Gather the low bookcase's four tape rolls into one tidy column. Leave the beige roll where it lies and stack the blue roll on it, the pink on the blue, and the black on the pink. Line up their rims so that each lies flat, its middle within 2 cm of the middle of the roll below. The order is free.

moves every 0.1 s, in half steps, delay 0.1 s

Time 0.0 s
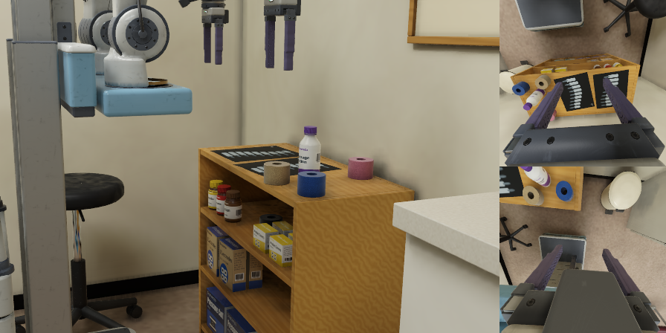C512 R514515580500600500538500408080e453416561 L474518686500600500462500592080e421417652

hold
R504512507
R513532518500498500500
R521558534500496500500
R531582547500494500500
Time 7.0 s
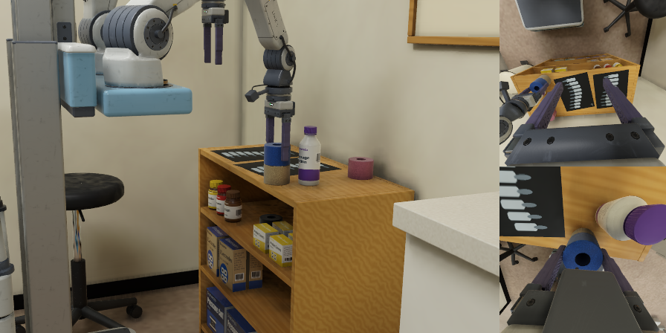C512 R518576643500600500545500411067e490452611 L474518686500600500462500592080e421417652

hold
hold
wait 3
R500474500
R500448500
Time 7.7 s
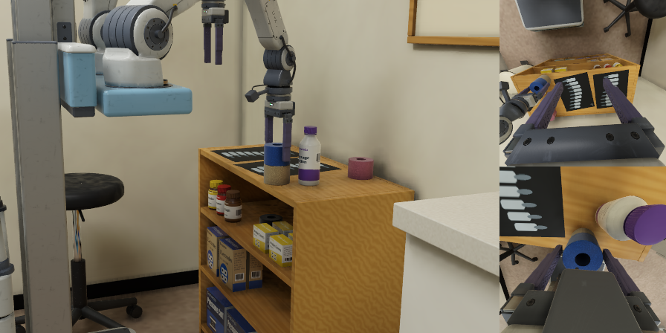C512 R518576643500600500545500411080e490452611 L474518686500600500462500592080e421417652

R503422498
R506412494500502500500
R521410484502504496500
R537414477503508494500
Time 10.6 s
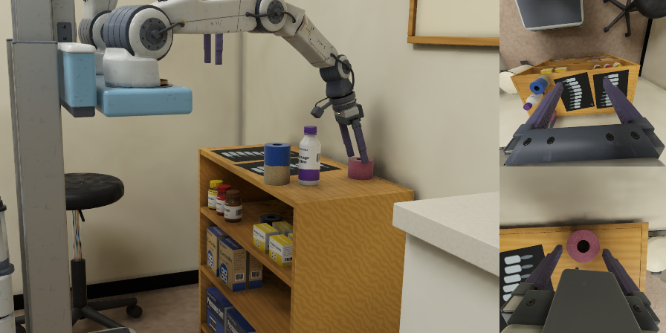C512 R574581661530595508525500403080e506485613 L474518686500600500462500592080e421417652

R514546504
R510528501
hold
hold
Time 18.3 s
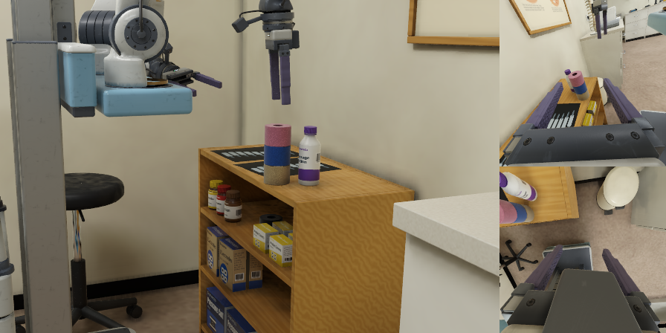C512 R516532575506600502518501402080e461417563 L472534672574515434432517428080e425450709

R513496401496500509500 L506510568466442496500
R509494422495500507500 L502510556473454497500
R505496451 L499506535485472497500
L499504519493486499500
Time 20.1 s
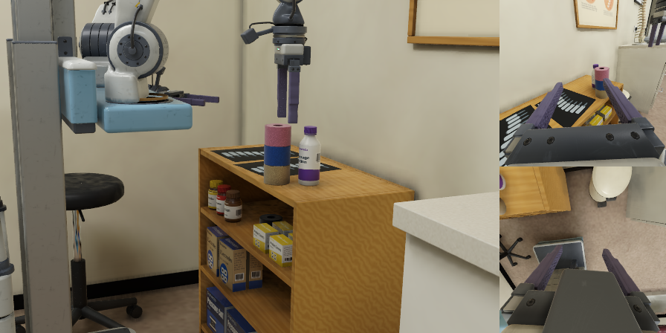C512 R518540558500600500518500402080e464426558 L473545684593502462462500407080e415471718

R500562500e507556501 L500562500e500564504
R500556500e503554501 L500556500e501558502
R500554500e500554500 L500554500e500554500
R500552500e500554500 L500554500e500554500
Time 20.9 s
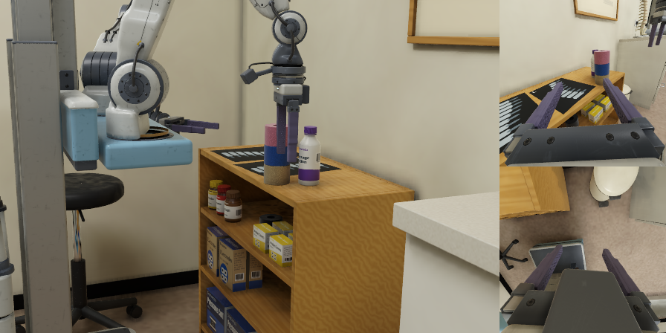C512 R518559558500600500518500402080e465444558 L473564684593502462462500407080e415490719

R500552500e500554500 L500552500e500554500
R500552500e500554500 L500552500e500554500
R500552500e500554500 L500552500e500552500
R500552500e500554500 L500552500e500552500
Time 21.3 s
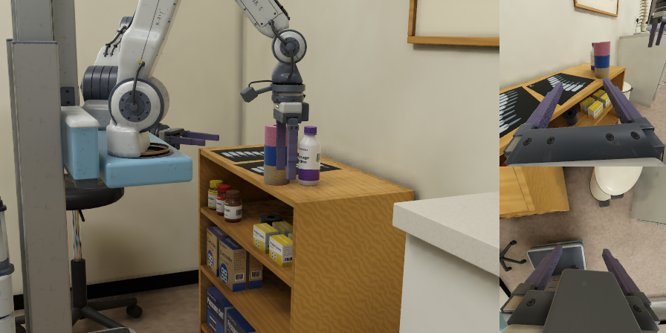C512 R518568558500600500518500402080e465453558 L473573684593502462462500407080e415499719

R500552500e500554500 L500552500e500552500
R500552500e500554500 L500552500e500554500
R500552500e500554500 L500552500e500554500
R500552500e500554500 L500552500e500554500
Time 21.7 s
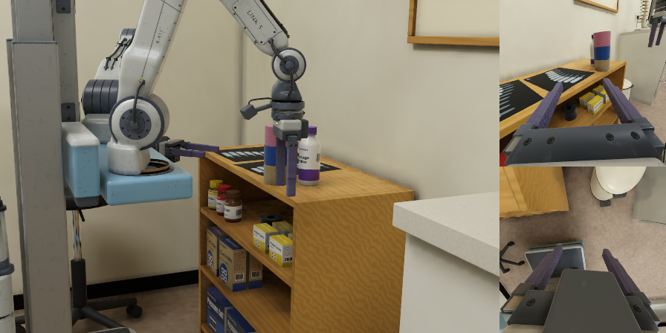C512 R518576558500600500518500402080e465461558 L473581684593502462462500407080e415507719

R500552500e500554500 L500552500e500554500
R500552500e500554500 L500552500e500554500
R500552500e500554500 L500552500e500554500
R500552500e500554500 L500552500e500554500
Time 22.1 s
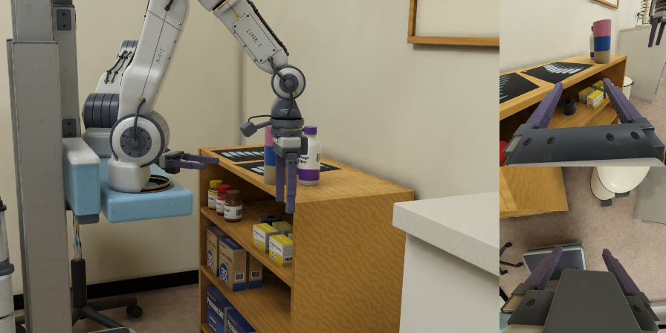C512 R518585558500600500518500402080e465470558 L473590684593502462462500407080e415516719

R500556500e502554499 L500556500e501556502
R500556500e502554499 L500556500e500556500
R500554500e500554500 L500554500e500554500
R500554500e500554500 L500554500e500556500
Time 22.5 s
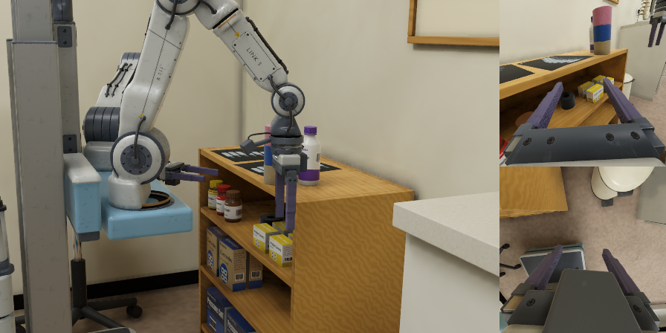C512 R518594558500600500518500402080e466479558 L473599684593502462462500407080e415525719

R500552500e497554499 L500552500e500554500
R500554500e500554500 L500554500e500556500
R499554498e500554500 L500554500e500556500
R500554500e500554500 L500554500e500556500
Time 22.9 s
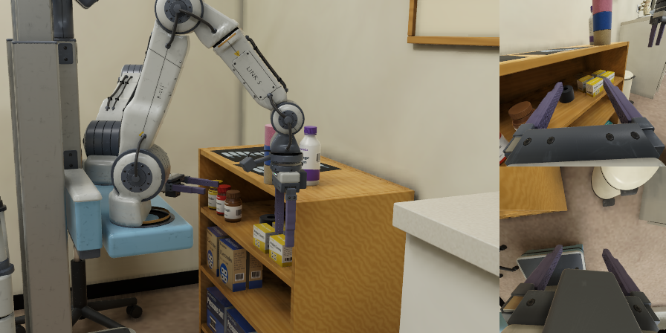C512 R518603558500600500518500402080e465487558 L473607684593502462462500407080e415533719

R500554500e500554500 L500554500e500554500
R500552500e500554500 L500552500e500552500
R500552500e500554500 L500552500e500552500
R500552500e500554500 L500552500e500552500
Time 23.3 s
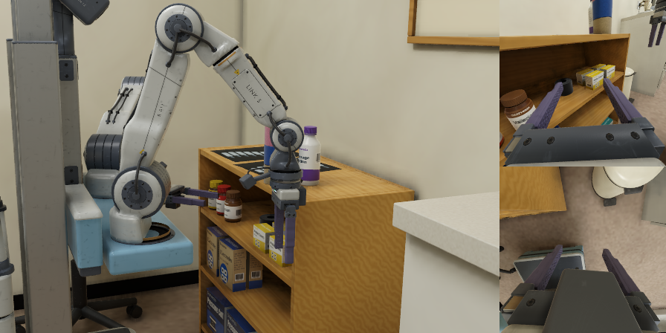C512 R518611558500600500518500402080e465496558 L473616684593502462462500407080e415542719

R500554500e500554500 L500554500e500554500
R500552500e500554500 L500552500e500554500
R500552500e500554500 L500552500e500552500
R500550500e497554499 L500550500e500552500
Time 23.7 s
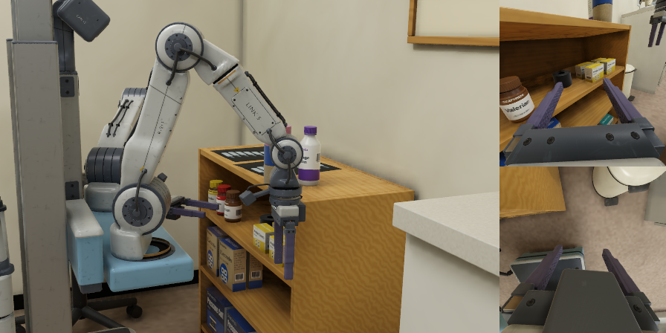C512 R518620558500600500518500402080e465505558 L473625684593502462462500407080e415551719

R500548500e496554500 L500548500e501548497
R500542500e490552499 L500542500e499542494
R500534500e493542499 L500532500e500534496
R500524500e496530500 L499524498e501524497
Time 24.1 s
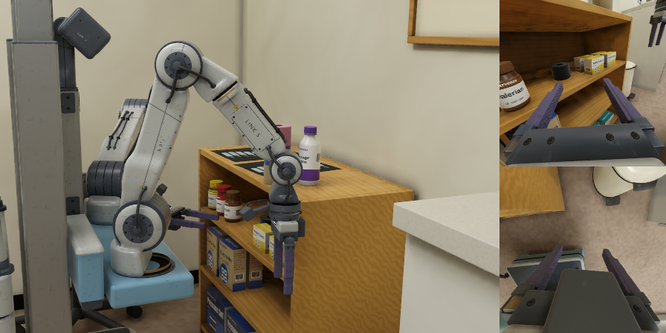C512 R518628558500600500518500402080e465513558 L473633684593502462462500407080e415559719

R500514500e500516500 L499514498
Re500508500
L500504500
hold
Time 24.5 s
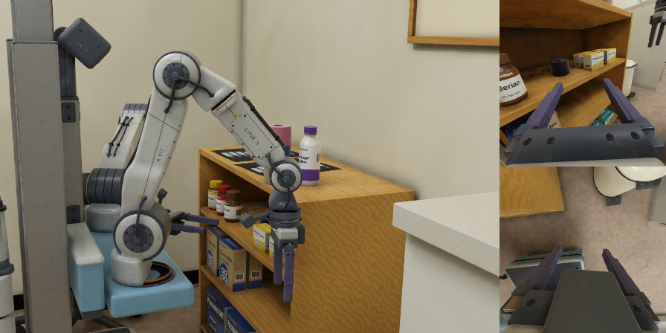C512 R518631558500600500518500402080e464517558 L473636684593502462462500407080e415562718

hold
L530500504501498502500
L559496508501496502500
L596492512501492506500
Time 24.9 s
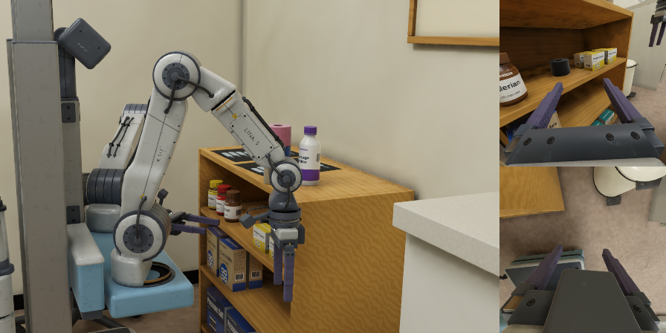C512 R518631558500600500518500402080e464517558 L475636685593502463463500407080e416562718

L615490513502490508500
L623488511503486510500
L621486510503484510500
L603486508503482510500
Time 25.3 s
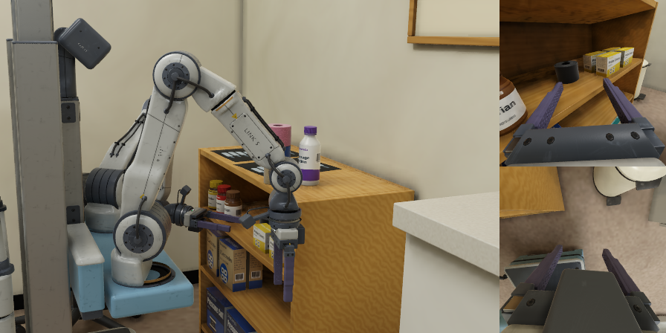C512 R518631558500600500518500402080e464517558 L493634686594507467467500406080e432557712

L581488509503484510500
L550492506501488506500
L525496504
hold
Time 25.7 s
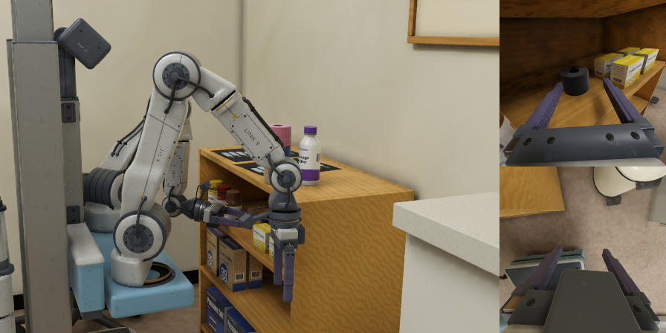C512 R518631558500600500518500402080e464517558 L506632687596512475475500403080e444552703

L502500499500498500500
hold
L500500500
hold
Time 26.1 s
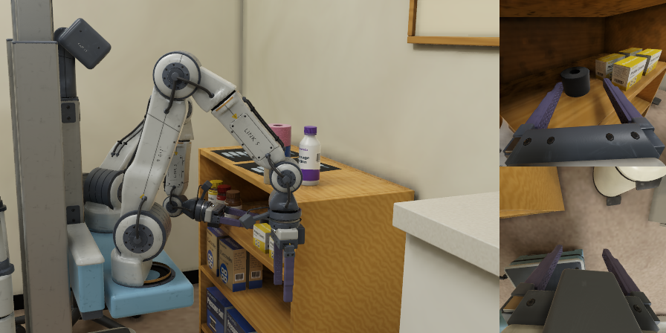C512 R518631558500600500518500402080e464517558 L506632687596512476476500403080e445551702

L511500503501498502500
L532498507501492506500
L552500510501488511500
L565502509502488512500
L564508508502490512500
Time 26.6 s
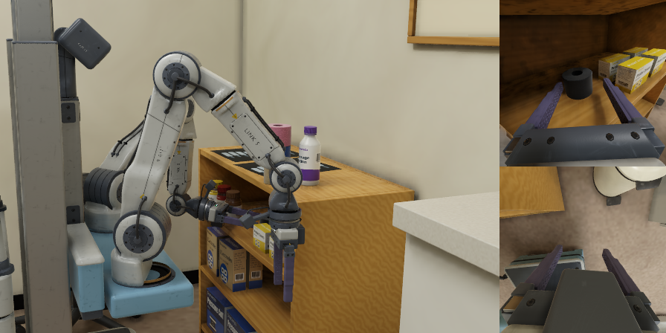C512 R518631558500600500518500402080e464517558 L510632688597514479479500402080e447550699

L558510502502494512500
L545508498
hold
L511504499501498502500
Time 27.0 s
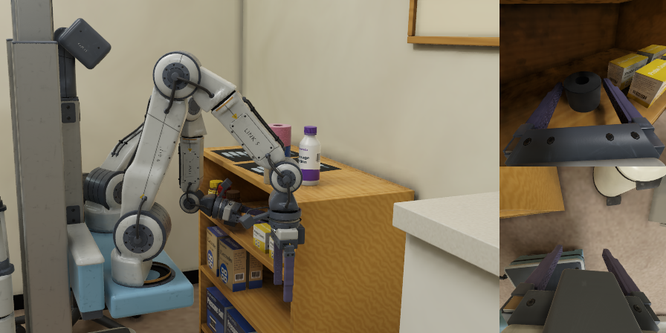C512 R518631558500600500518500402080e464517558 L520633689596521483483500401080e452547693

hold
hold
hold
L500500500500500500460
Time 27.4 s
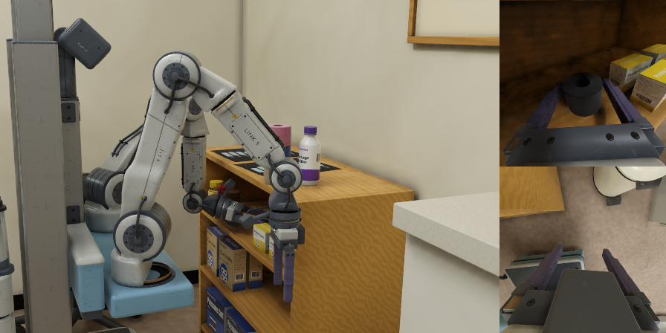C512 R518631558500600500518500402080e464517558 L521634689596522484484500401080e453547692

L500500500500500500460
L500500500500500500460
L500500500500500500490
L500500500500500500490
L500500500500500500490
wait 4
L478490494500506496500
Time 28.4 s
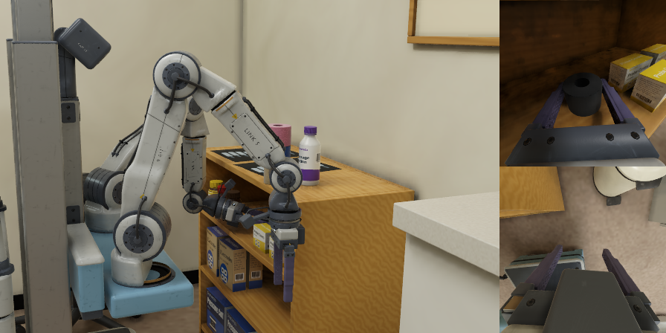C512 R518631558500600500518500402080e464517558 L521634689596522484484500401066e453547692

L455480489497514490500
L428464486498520488500
L413454485496526489500
L402442484498530492500
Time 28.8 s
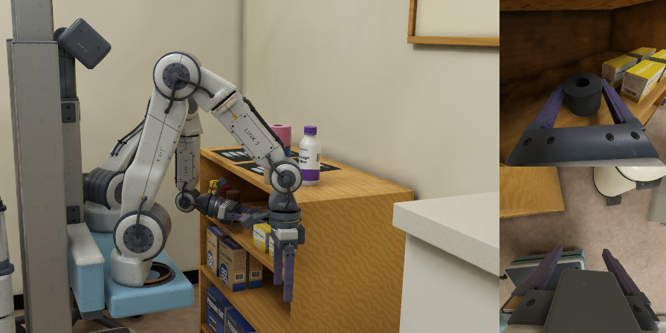C512 R518631558500600500518500402080e464517558 L514631687596517477477500403066e450547695

L394434484498534497500
L387426483500536500500
L385420480501538502500
L385416475501536502500
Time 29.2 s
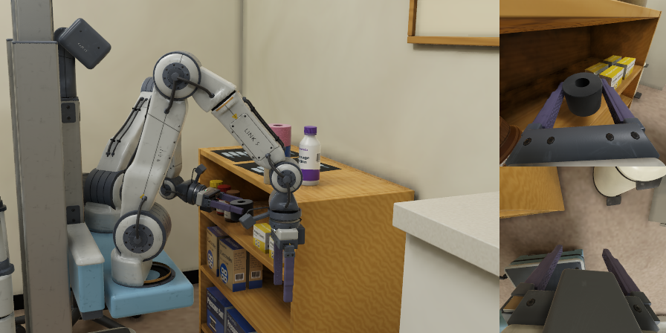C512 R518631558500600500518500402080e464517558 L497620685591515460460500408066e435540697

L390414472502534503500
L408414472502528503500
L429414469502522503500
L456410467501518502500
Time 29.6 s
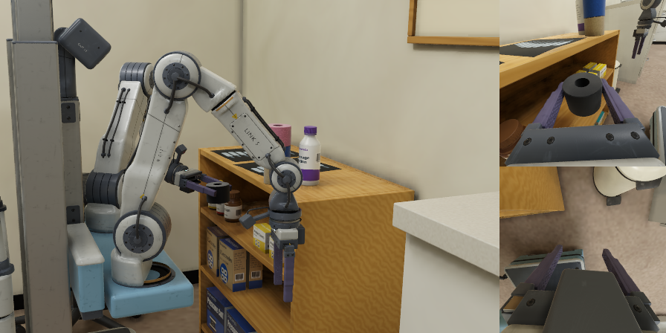C512 R518631558500600500518500402080e464517558 L480606681582517445445500417066e421529689

L479404466501514502500
L501398465
L521394463
L538392462500502500500
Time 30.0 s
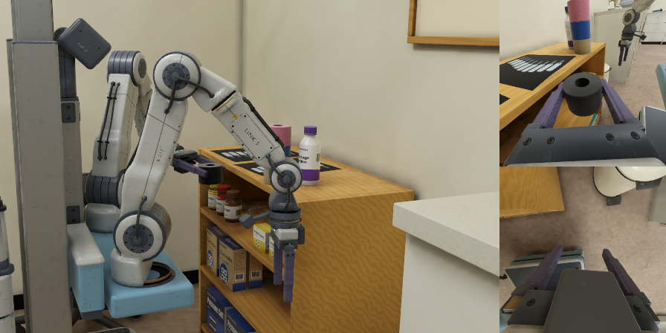C512 R518631558500600500518500402080e464517558 L477591675578519440439500421066e416521674

L551390460
L560386459
L566384458499498498500
L570382458499496498500
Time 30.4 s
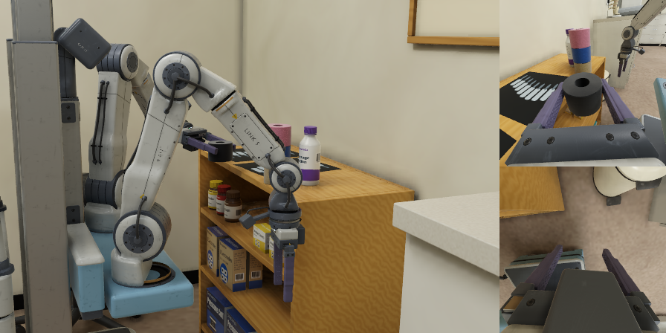C512 R518631558500600500518500402080e464517558 L485573669577519439438500421066e414516656

L572384457499494498500
L575386453
L578392451500494500500
L577406450
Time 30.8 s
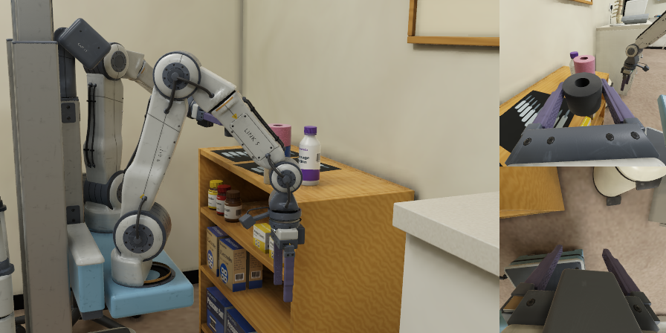C512 R518631558500600500518500402080e464517558 L497555661578519441440500420066e409515644

L573424450500494500500
L570446449
L571464446500494500500
L571484444503494501500
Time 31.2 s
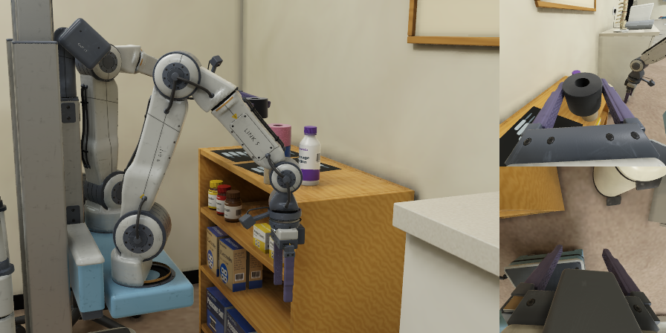C512 R518631558500600500518500402080e464517558 L508543653580520443442500419066e405515640

L568496441504494502500
L557504447502494503500
L545506458502494503500
L529506474
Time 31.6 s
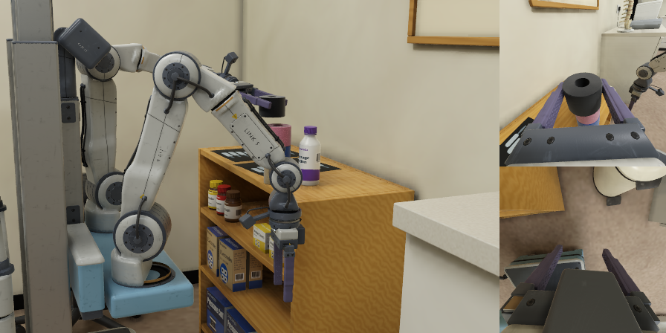C512 R518631558500600500518500402080e464517558 L519541643581521445444500417066e405515641

hold
hold
hold
hold
hold
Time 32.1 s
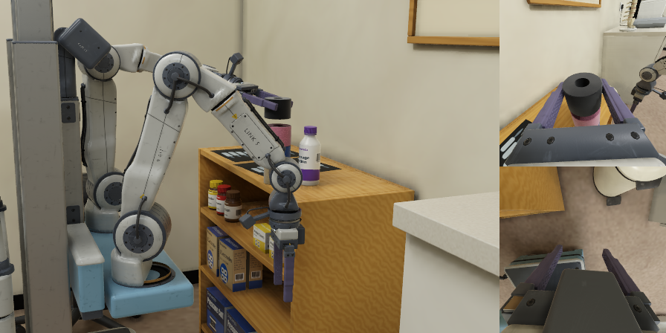C512 R518631558500600500518500402080e464517558 L521542641582522447445500416066e405515642

L502510499
L502520499
L502528499
L502526499
L500518500
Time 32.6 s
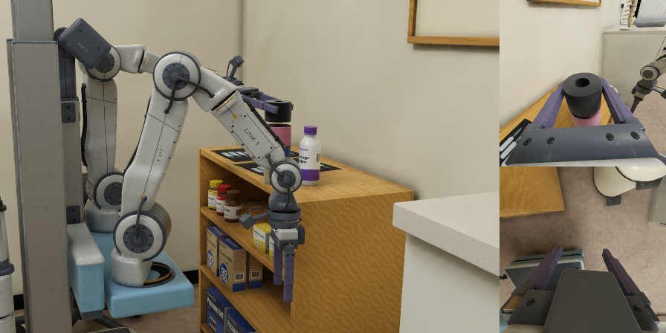C512 R518631558500600500518500402080e464517558 L522544641582522447445500416066e406515642

hold
L500504500
hold
hold
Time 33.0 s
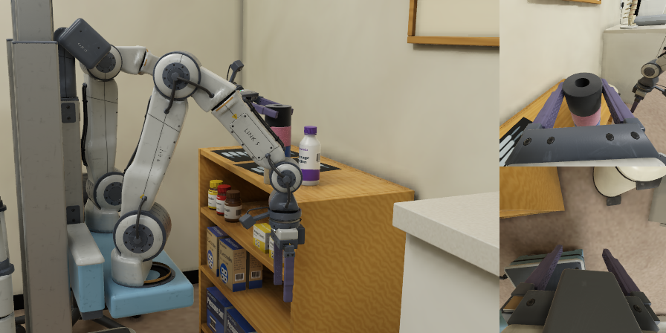C512 R518631558500600500518500402080e464517558 L522547641582522447445500416066e406515642

L500500500500500500514
hold
L500500500
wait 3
L500478500
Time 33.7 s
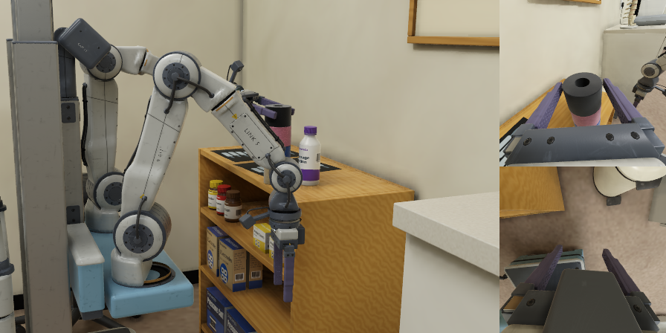C512 R518631558500600500518500402080e464517558 L522547641582522447445500416080e406515642

L500454500
L500426500
L500410500
L500404500
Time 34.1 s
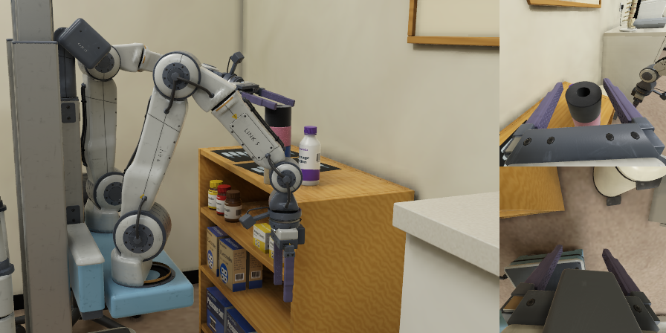C512 R518631558500600500518500402080e464517558 L522539641582522446445500416080e405515642

L500408500
L500424500
L500440500
L500462500
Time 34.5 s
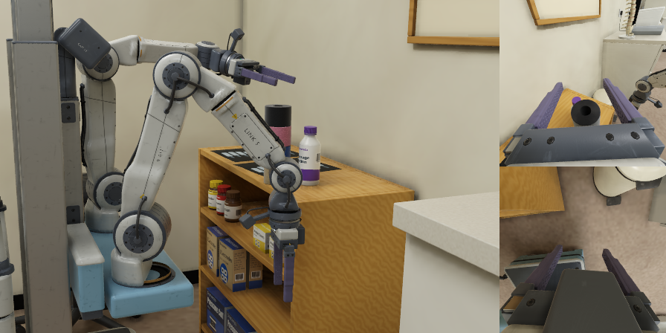C512 R518631558500600500518500402080e464517558 L522525641582522447445500416080e404515642

hold
hold
hold
hold
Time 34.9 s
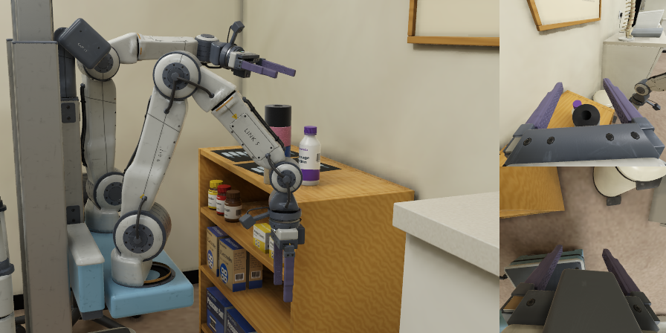C512 R518631558500600500518500402080e464517558 L522522641582522447445500416080e405515642

hold
hold
hold
hold
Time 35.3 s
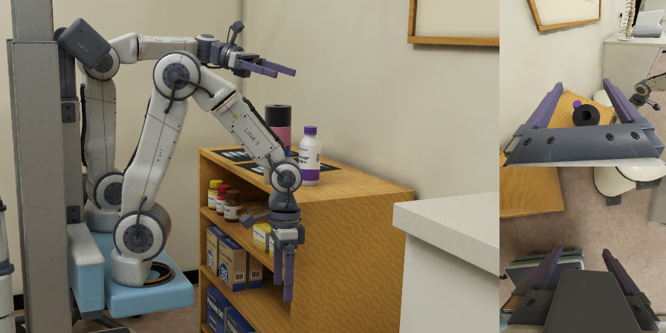C512 R518631558500600500518500402080e464517558 L522522641582522447445500416080e405515642

hold
hold
hold
hold
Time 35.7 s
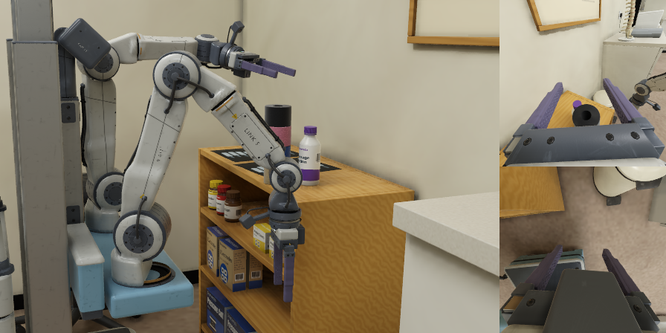C512 R518631558500600500518500402080e464517558 L522522641582522447445500416080e405515642

done
